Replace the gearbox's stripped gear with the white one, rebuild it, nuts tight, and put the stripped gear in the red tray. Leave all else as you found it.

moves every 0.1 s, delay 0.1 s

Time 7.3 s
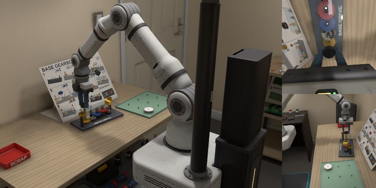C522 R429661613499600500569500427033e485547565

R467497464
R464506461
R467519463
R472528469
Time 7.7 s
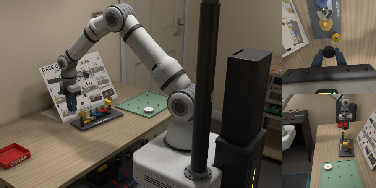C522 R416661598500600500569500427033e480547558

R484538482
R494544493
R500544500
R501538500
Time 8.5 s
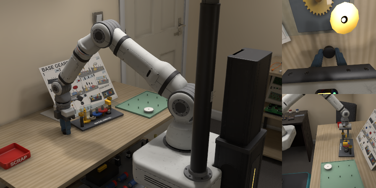C522 R410687592499600500569500427033e467562559

R500501500500500500510
hold
hold
hold
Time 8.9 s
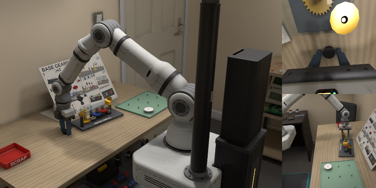C522 R410687592499600500569500427043e467562559

R501498500
R501488500
R501476501500502500495
R506467503500512500500
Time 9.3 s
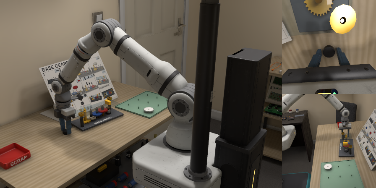C522 R410684592499600500568500427043e467561559

R512463506500523500500
R518462510500535500500
R522461512500543499500
R525462513500546499500
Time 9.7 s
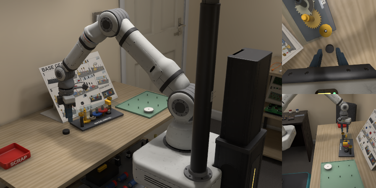C522 R416669595499600500536500407038e475551557

R525464513500546500500
R523473513500544500500
R520486511500539499500
R513508507500525499500
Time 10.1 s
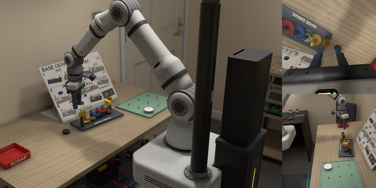C522 R426656600499600500473500404038e485542556

R505524502
R501521500
R499508500
hold
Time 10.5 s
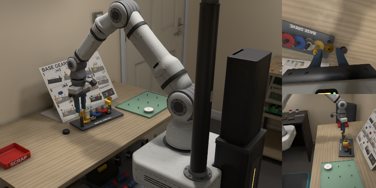C522 R428662602500600500459500409038e484544559

hold
R500509500
R501517500
R501517500
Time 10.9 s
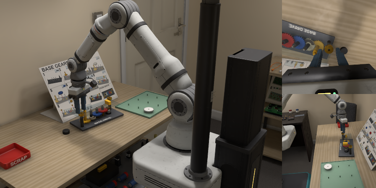C522 R428665602500600500459500409038e484544559

R500510500
R500504499
hold
hold
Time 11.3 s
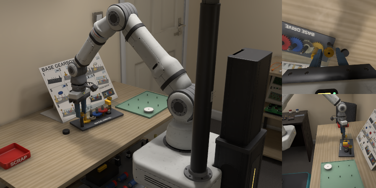C522 R428669601500600500459500409038e482547560

R500500500500501500462
hold
R500500500500500500500
hold
hold
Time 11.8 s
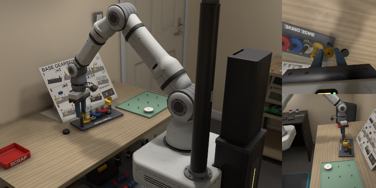C522 R428669601500600500458500409029e482547560

hold
hold
hold
R500499500500482500500
R500499500500463500500
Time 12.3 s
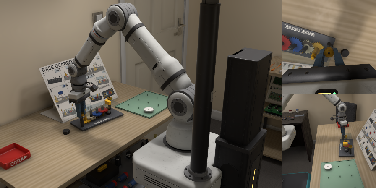C522 R428669602500600500460500408025e482547560

R500499500500450500500
R500499500500444500500
R500499500500441500500
R500499500499441500500
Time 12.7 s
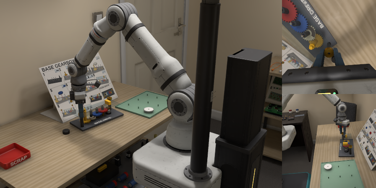C522 R428669602500600500532500405025e482547560

R500499500499441500500
R500499500499440500500
R500499500499440500500
R500499500499440500500
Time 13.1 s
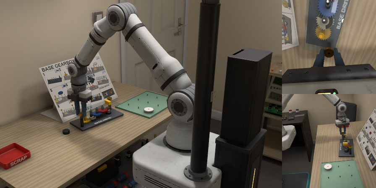C522 R428669601500600500593500462025e482547560

R500499500499441500500
R500499500500441500500
R500499500500440500500
R500499500500440500500
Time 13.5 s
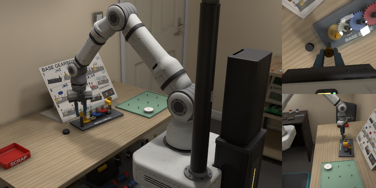C522 R428669601500600500589500545025e482547560

R500499500500440500500
R500499500500440500500
R500499500500441500500
R500499500500441500500
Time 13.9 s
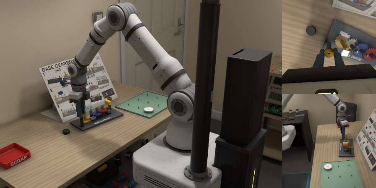C522 R428669602500600500524500597025e482547560

R500499500500440500500
R500499500500440499500
R500499500500440499500
R500499500499440500500
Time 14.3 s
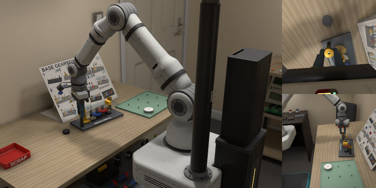C522 R428669602500600501442500582025e482547560

R500499500499441500500
R500499500500441500500
R500499500500440500500
R500499500500441500500
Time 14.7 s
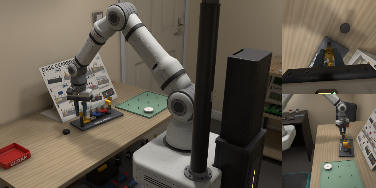C522 R428668602500600500401500510025e482547560

R500499500500446500500
R500499500500455500500
R500499500500473500500
hold
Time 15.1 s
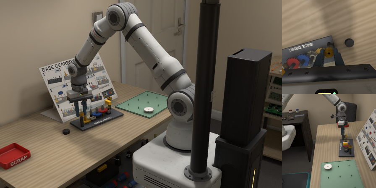C522 R428668602499600500418500443025e482546560

R500499500500498500500
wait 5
R500498500
hold
hold
R500498500500500500510
hold
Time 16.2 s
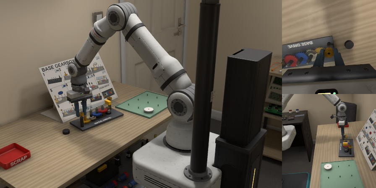C522 R428668602499600500420500439025e482546560

hold
hold
hold
hold
R501500499500510499500
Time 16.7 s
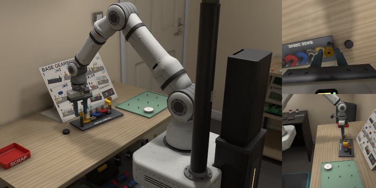C522 R428668602499600501420500439035e482546560

R501500500500527500500
R500500500500544500500
R500500500500555500500
R500500500500559500500
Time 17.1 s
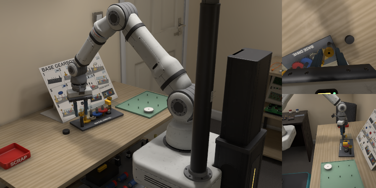C522 R428668602500600500404500470035e482546560

R500500500500561500500
R501500500500561500500
R500500500500561500500
R500499500500561499500
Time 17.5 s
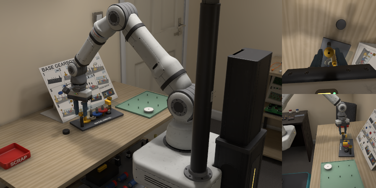C522 R428668602500600500415500553035e482546560

R500499500500561499500
R500500500501561500500
R500500500501561500500
R500500499500561500500
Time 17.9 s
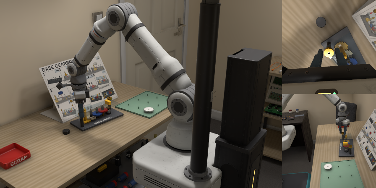C522 R428668602500600500487500599035e482547560

R500500500500561500500
R500500500500561500500
R500499500500561500500
R500499500500561500500
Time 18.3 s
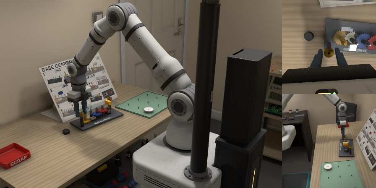C522 R428668602500600500568500573035e482547560

R500500500501561500500
R500500500501561500500
R500500499500561500500
R500499500500561500500
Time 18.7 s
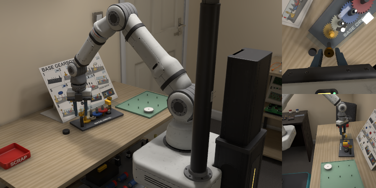C522 R428668602500600500600500494035e482547560

R501500500500561500500
R500500500500561500500
R500500500500562500500
R500499500501558500500
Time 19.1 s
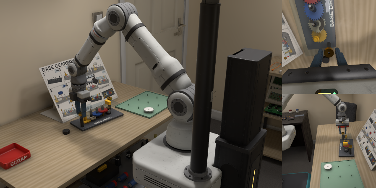C522 R428668601500600499559500419035e482547560

R500499500501552500500
R500499500500538500465
R500500500500519500500
hold
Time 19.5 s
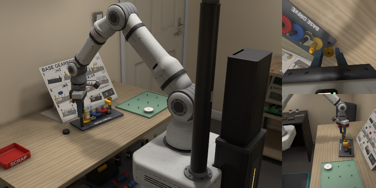C522 R428668602500600500491500400035e482546560

hold
hold
hold
R500500500500490500500
R500500500500472500500
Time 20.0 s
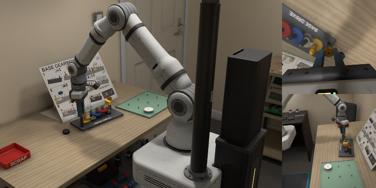C522 R428668602500600500486500401025e482546560

R500500500500456500500
R501500500500446500500
R501500500500441500500
R501500500499439500500
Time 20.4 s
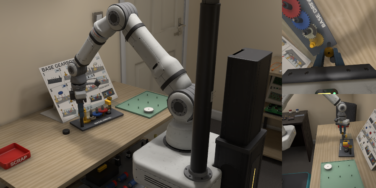C522 R428668601500600500540500408025e482546560

R500500500499439500500
R500500500499439500500
R500500500499439500500
R500500500499439500500
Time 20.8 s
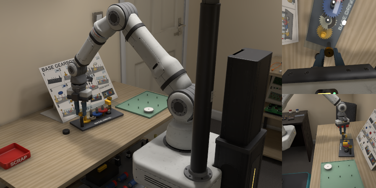C522 R428668601500600500596500472025e482546560

R500500500499439500500
R500500500500438500500
R500500500500438500500
R500500500500439500500
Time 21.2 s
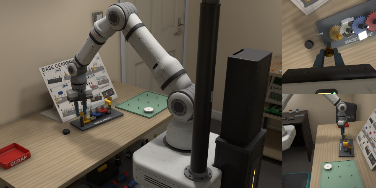C522 R428668601500600500582500557025e482546560

R500500500500439500500
R500500500499439500500
R500500500499439500500
R500500500500439500500
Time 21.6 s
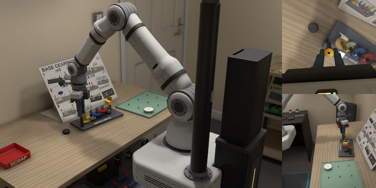C522 R428668602500600500509500600025e482546560

R500500500500439500500
R500500500499439500500
R500500500499439500500
R500500500500439500500
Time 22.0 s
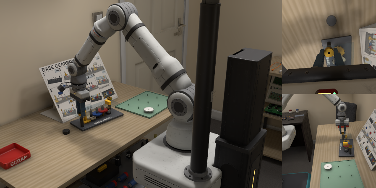C522 R428668602500600500429500570025e482546560

R500500500500438500500
R500500500500438500500
R500500500500442500500
R500500500500448499500
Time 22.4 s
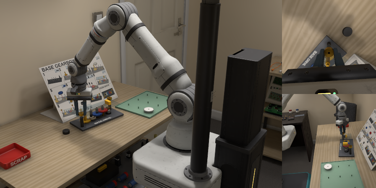C522 R428668602500600501401500490025e482546560

R500500500500462499500
R500500500500482500500
R500500500500495500500
hold
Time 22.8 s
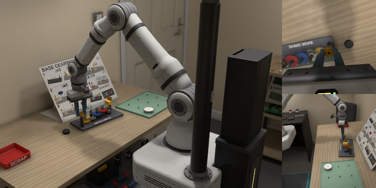C522 R428668602499600500420500440025e482546560

hold
R500500500500500500510
hold
hold
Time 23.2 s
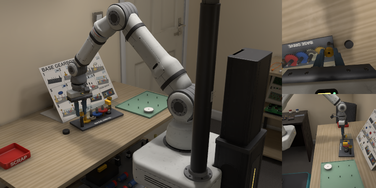C522 R428668602499600500421500439026e482546560

hold
R501500500500510500500
R501500500500528500500
R500499500500544500500
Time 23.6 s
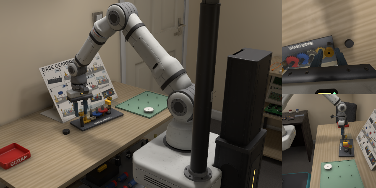C522 R428668602500600500415500448035e482546560

R500499500500554500500
R500500499500559500500
R500500500500561500500
R500500500500561499500
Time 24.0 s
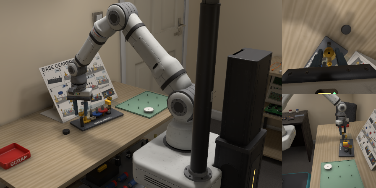C522 R428668601500600500403500523035e482546560

R500500500500561499500
R500500500500561500500
R500499500501561500500
R500499500501561500500
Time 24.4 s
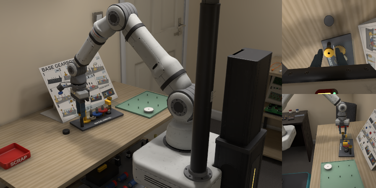C522 R428668602500600500456500590035e482547560

R500500499500561500500
R500500500500561500500
R501500500500561500500
R500500500500561500500
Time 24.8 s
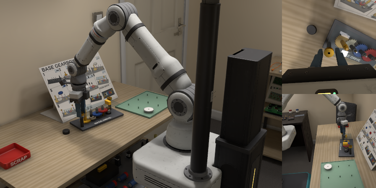C522 R428668602500600500541500591035e482546560

R500500500500562500500
R500500500500562500500
R500499500501561500500
R500499500501561500500
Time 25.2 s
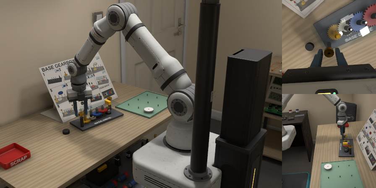C522 R428668602500600500596500526035e482547560

R500500500500561500500
R500500500500561500500
R500500500500561500500
R500499499500561500500
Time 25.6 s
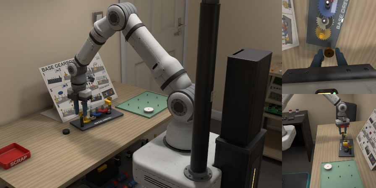C522 R428668602500600500582500443035e482546560

R500500500500561500500
R500500500501558500500
R500500500501552500500
R500499500500537500465
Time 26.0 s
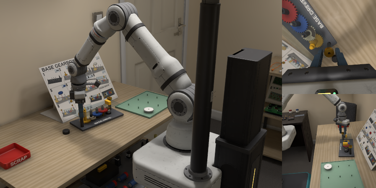C522 R428668602500600500511500401035e482546560

R501499500500518500500
R501500500500505500500
hold
R500500500
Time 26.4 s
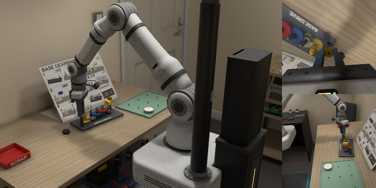C522 R428668602500600500486500401025e482546560

hold
R500500500500490500500
R500500500500473500500
R500500500500456500500
R500500500500446500500
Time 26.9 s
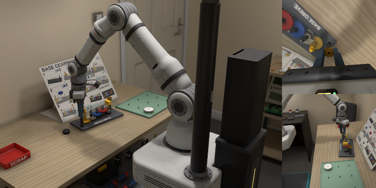C522 R428668602500600500512500401025e482546560

R500500500500441500500
R500500500499439500500
R500500500499439500500
R500500500499439500500
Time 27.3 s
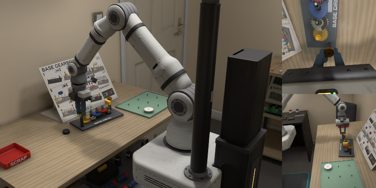C522 R428668602500600500582500443025e482546560

R500500500499439500500
R500500500499439500500
R500500500499439500500
R500500500500439500500
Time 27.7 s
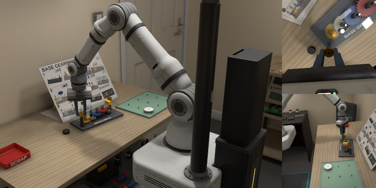C522 R428668602500600500596500527025e482546560

R500500500500438500500
R500500500500438500500
R500500500500439500500
R500500500500439500500
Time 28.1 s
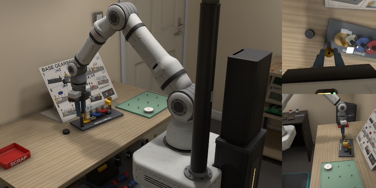C522 R428668602500600500540500591025e482546560

R500500500500439500500
R500500500500439500500
R500500500500439500500
R500500500500439500500
